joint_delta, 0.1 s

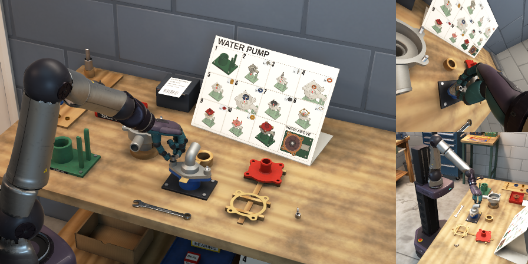R joints 23 18 31 112 -74 35 80, 552 -44 96, 5 -22 -98, 93 -35 13, 16, tips 15 31 124, 24 62 126, 7 64 126, -10 40 66, -21 39 59. Torso joints 599. Base. Camera -594 -1039 1187, 65 51 -56, 63 -78 2

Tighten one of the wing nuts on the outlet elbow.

R371566459439484760800496t501502500i500500500m499496498r500500500l500500500 B500500500
